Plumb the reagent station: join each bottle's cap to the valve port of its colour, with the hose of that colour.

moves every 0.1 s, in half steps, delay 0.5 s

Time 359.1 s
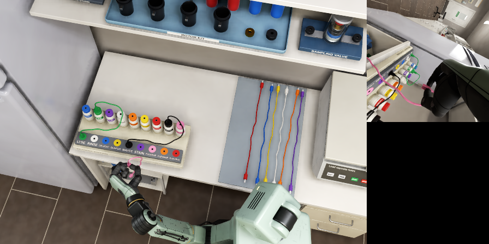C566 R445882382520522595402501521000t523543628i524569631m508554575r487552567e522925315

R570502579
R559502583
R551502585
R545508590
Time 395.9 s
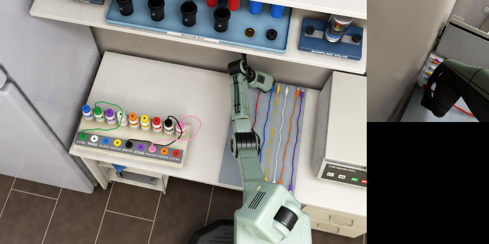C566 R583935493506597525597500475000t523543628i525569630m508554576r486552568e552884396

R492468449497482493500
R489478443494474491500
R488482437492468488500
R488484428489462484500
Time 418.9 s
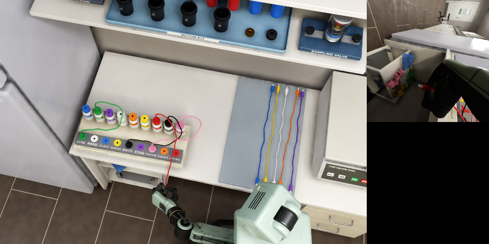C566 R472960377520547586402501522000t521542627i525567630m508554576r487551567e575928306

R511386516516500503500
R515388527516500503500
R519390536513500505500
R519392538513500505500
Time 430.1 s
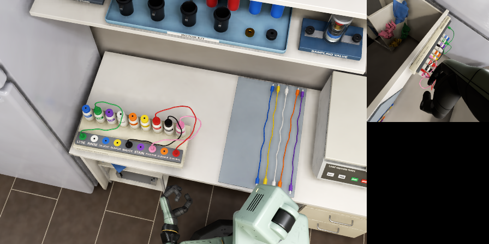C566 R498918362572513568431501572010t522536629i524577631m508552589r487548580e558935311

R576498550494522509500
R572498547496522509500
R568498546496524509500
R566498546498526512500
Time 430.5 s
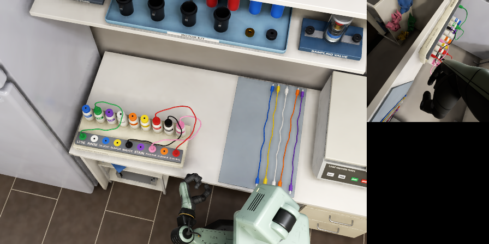C566 R519917374578524558440505580010t522536629i524577631m508552589r487548580e570934309

R566496548500524512500
R568496546500524510500
R568498546500524510500
R568498546502526511500
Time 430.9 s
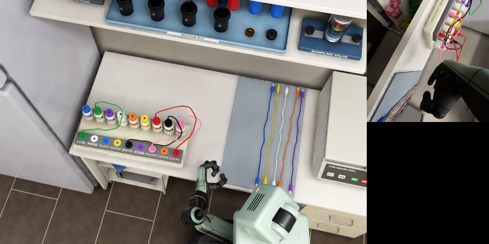C566 R536917383585532542455505589010t522536629i524577631m508552589r487548580e571934303

R566498550506528513500
R563498555509528516500
R556496558516530523500
R543496559524534531500
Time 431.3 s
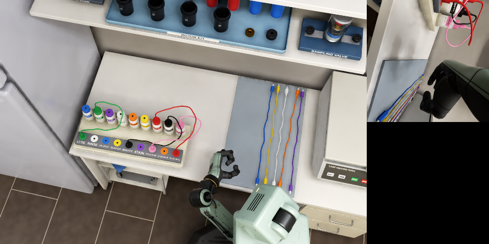C566 R551917393588540524473503596010t522536629i524577631m508552589r487548580e564934302

R533496561530536536500
R528496565532538537500
R530496565533538537500
R530496565533538537500
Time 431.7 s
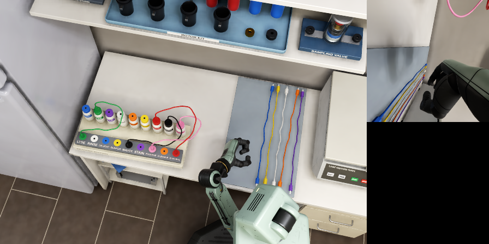C566 R564917403585551507496494600010t522536629i524577631m508552589r487548580e555935309

R530496567533540537500
R531496569534540535500
R533498572534540533500
R533500570534542533500
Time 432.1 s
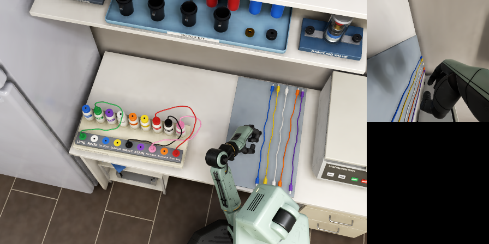C566 R570918416568573498529476593010t522536629i524577631m508552589r487548580e549934325

R533500572534544533500
R534500574532544533500
R534500576530544532500
R534500576529546530500
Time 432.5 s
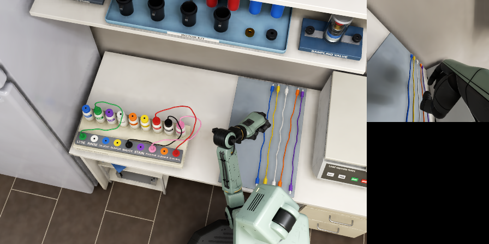C566 R576918431546589500562468571010t522536629i524577631m508552589r487548580e548930341

R534500578527548528500
R536502578523550527500
R534506578520550524500
R530508575514546521500
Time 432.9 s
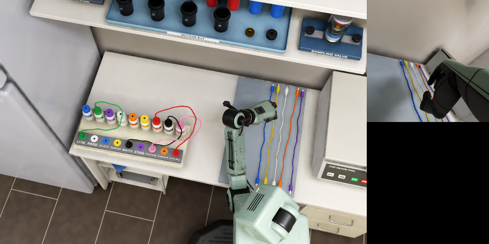C566 R583919447524597511589474538010t522536629i524577631m508552589r487548580e550924358

R526518566509536516500
R520534553506524511500
R514548542503514505500
R508552534
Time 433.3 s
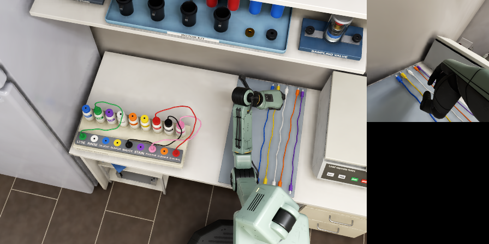C566 R590920465510597521599490498010t522536629i524577631m508552589r487548580e554912375

R503546525502500500500
R501534515
R501520506
hold
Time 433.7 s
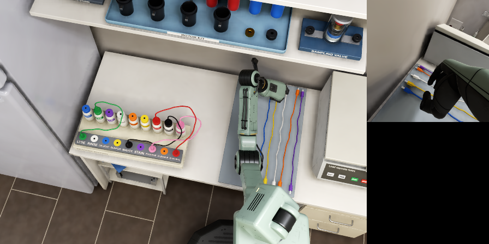C566 R594927477506597524597499476010t522536629i524577631m508552589r487548580e557902386

hold
hold
R500504510t500498500i500501500
R500510518500502500500
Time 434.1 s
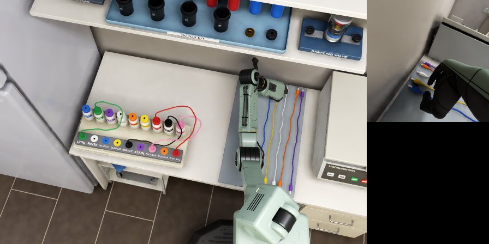C566 R595934481506597524597500476010t522536629i524577631m508552589r487548580e557901387

R501516527500504500500t500499500
R499520526500504500500
R499520518
R494518509
R487512506
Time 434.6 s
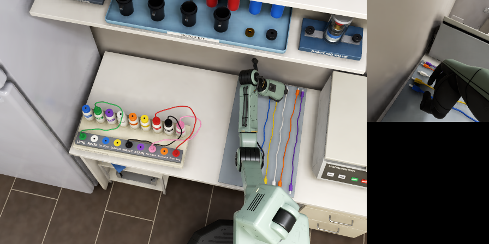C566 R595935483506597524597500476011t522535629i524577631m508552589r487548580e557899389

R483506505
R483506505
R487508504
R491510502i499500500
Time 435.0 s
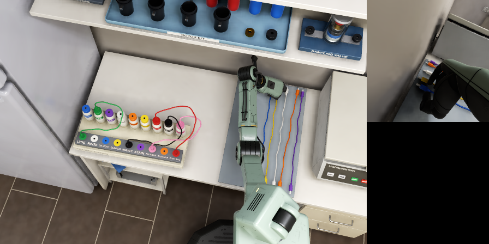C566 R595940487507597524597500474011t522535629i524578631m508552589r487548580e557895392

R495508503
R498504502
R498502500
hold
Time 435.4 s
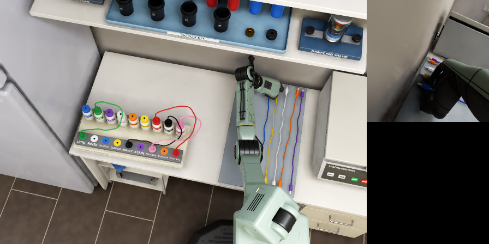C566 R591941488507597524597500474011t522535629i524578631m508552589r487548580e555894393

hold
hold
hold
hold
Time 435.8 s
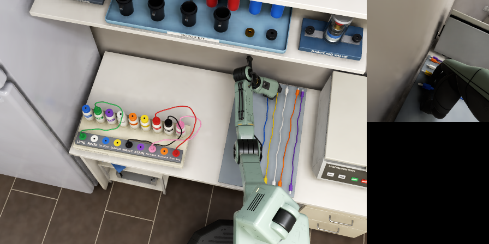C566 R590943489507597524597500474011t522535628i523578631m508552589r487548580e555894393

Rt500502500i500497500
Rt500505500i501495500
hold
Ri501495500
Ri501495500
Ri500495500
Rt500499499i500498498
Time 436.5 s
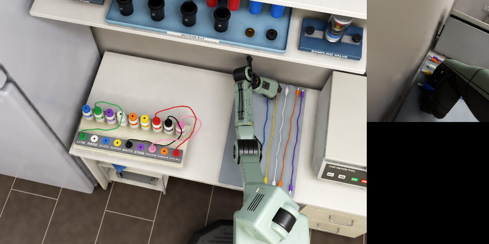C566 R590943489507597524597500474008t522537628i524576631m508552589r487548580e555894393

Rt501510494i502489493m500500497r500501497
Rt503520489i504481488m500500496r500500496
Rt503524487i504479487
Ri504481488m500500496r500500497
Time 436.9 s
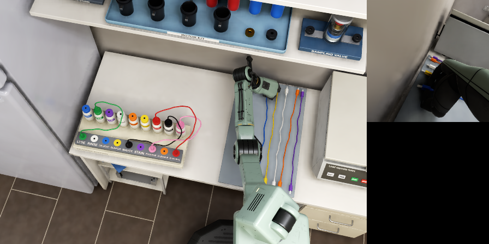C566 R590943489507597524597500474003t522539628i525571631m508552589r487548580e555894393

Rt503525486i504478487m500500496r500500497
Rt503522488i504480489m500500496r500500497
Rt502518491i503484492m500500496r500501497
Rt502515493i503487494m500500496r500501497
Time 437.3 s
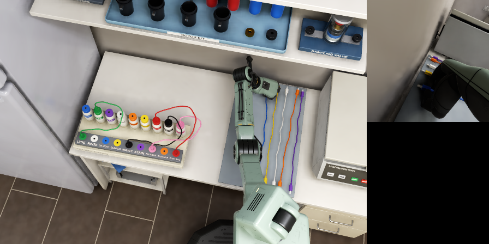C566 R590943489507597524597500474000t523540627i525568629m508552586r487548576e555894393

Rt502514493i503488494r500501497
Rt502517491i502485491m500500497r500501497
Rt503519489i499484489m500501497r500501497
R500498500t504522488i501481488r500501498
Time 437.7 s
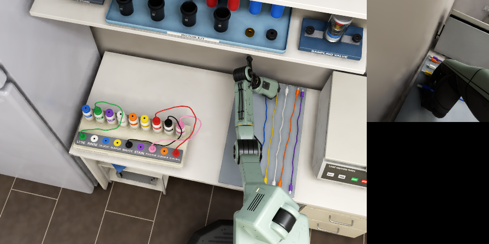C566 R590943489507597524597500474000t523541628i525568630m508552581r487549572e555894393

R500484498t505524487i505479486m500501499r500502499
R500470500
R500464500t504523486
R500470500i505478485
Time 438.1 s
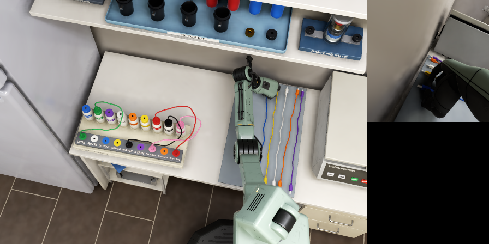C566 R590942489507597524597500474000t522541628i525568630m508553577r487550568e555894393

hold
hold
R500500500
hold
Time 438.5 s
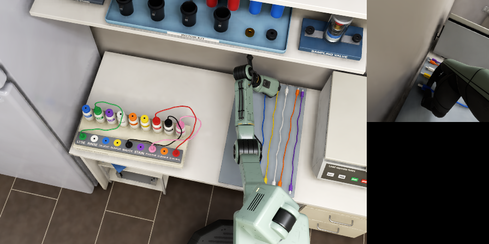C566 R590937489507597524597500474000t523542628i524568631m508554576r487552567e555893393

R499494496
R498480487
R494466476
R489456461498494498500
R487452453499488496500t504524486i505477484
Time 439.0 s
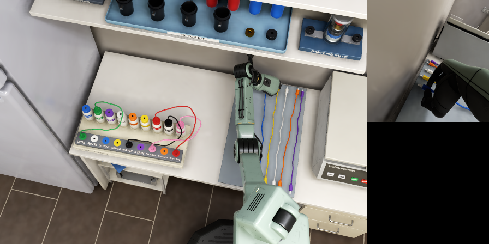C566 R590935489507597524597500474000t523542628i524568631m508554576r487552567e555893394

R484462444495480493500
R482474437492472490500
R481482431491466486500
R477488420485458481500
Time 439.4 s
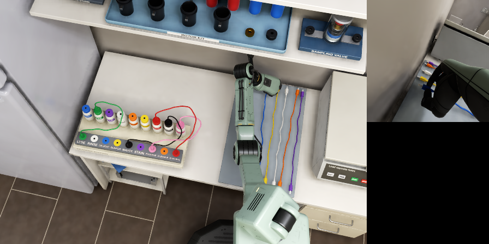C566 R589930485507597524597500475000t523542628i524568631m508554576r487552567e554897390

R473492409478452477500
R474492405472452474500
R471494409470452474500
R472496413467452473500
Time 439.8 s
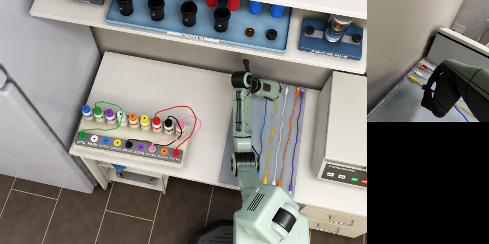C566 R586922472508597522599493492000t523542628i525568631m508554576r487552567e552910378

R472496413465454471500
R472494415465456471500
R471496417463458470500
R473496419463458468500
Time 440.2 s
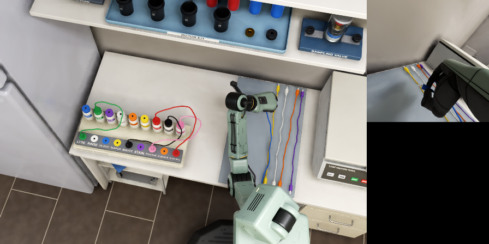C566 R581920452519597512593478529000t523542628i525568631m508554576r487552567e549922360

R473498421463458468500
R474498424463458468500
R476498426461460468500
R475500428461460468500
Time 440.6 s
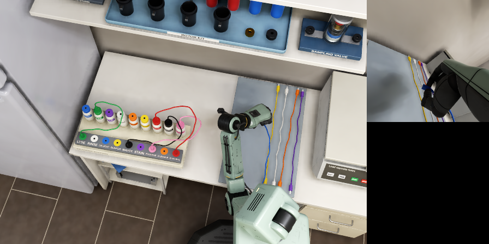C566 R575918432539592498571472565000t523542628i525568631m508554576r487552567e547929345

R473500430466460467500
R460500433472460468500
R445502436477460471500
R437502445486462477500
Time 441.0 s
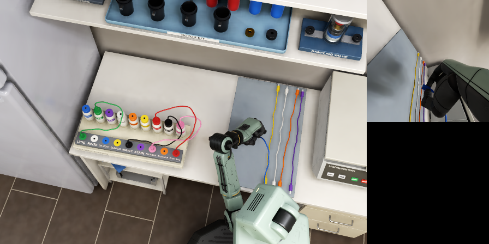C566 R571917415562578491540479589000t523542628i525568631m508554576r487552567e547933329

R434504452493466482500
R431504458497468485500
R430504460499468485500
R432504460501466486500
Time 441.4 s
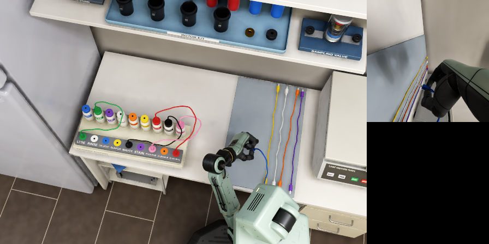C566 R564916400581559497507495600000t523542628i525568631m508554576r487552567e553935313

R432504460501466486500
R434502461503468486500
R434504463503468486500i505477483
R434504463505468487500
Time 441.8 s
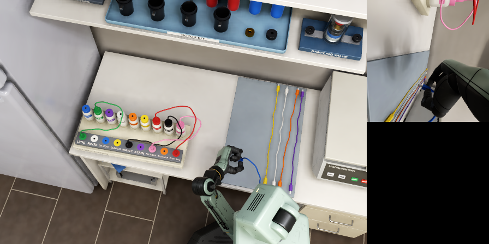C566 R549916390586547517480500598000t523542628i525568631m508554576r487552567e562935305

R432504460507468487500
R426504459509468485500
R423504456511470486500
R417504453511470486500
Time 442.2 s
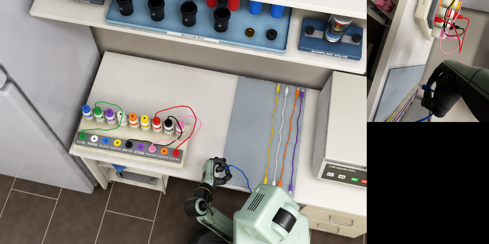C566 R535916382584537540456501590000t523542628i525568631m508554576r487552567e570934305

R406504451515470487500
R393500455516474489500
R389492472512480492500
R387482496505484497500
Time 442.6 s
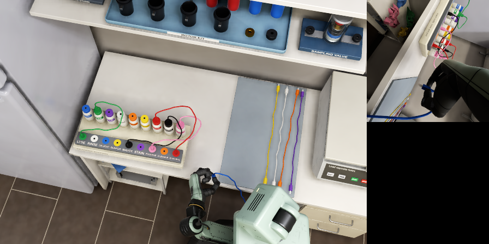C566 R519916374575526561436501577000t523542628i525568631m508554576r487552567e573933309

R386474518500486500500
R386468533496488501500
R386464539495488503500
R386462541495488505500
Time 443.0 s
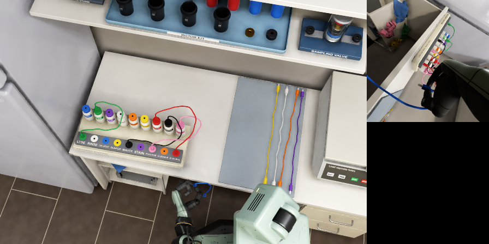C566 R498915365562512577422500563000t523542628i525568631m508554576r487552567e563935312

R386464541495488503500
R386464541493488503500
R386464541493488503500
R386462541495486503500
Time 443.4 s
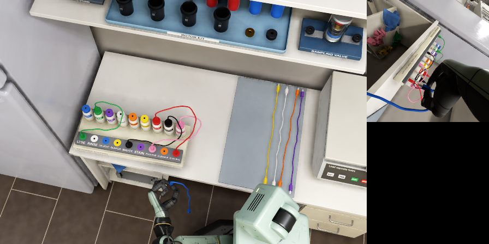C566 R474909369556512582417501556000t523542628i525568631m508554576r487552567e541934310

R386462541495486505500
R386462541495486505500
R388462541495488503500
R386464543493488503500
